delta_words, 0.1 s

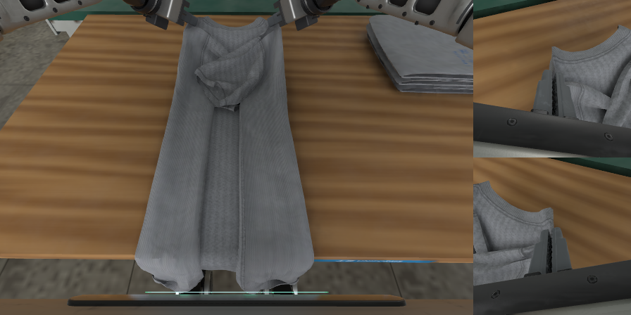R 94 284 593, -47 63 62, 79 0 61, 3. L -114 282 593, 48 63 61, 79 0 -62, 3. Base. Head 0 57. Camera 374, 0 84 54, 100 0 0

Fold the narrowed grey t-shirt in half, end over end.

R up 12 away 7 tipaway 2 tipleft 1 close 3 L left 2 up 12 away 7 tipaway 2 ccw 1 tipright 1 close 3 E500499
